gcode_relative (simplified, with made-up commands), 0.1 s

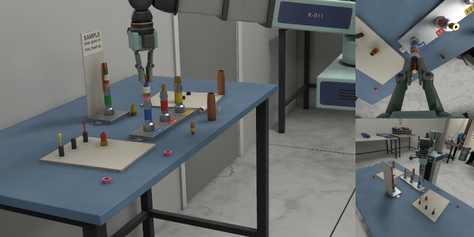R 609 366 1017, 0 0 -100, -61 -79 0, 11. Camera -205 1782 1388, 43 -85 -29, -90 -44 -5

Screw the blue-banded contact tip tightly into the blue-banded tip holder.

G91 G1 X0.0 Y0.0 Z0.0 A0.0 B0.0 C-11.8 S0.0
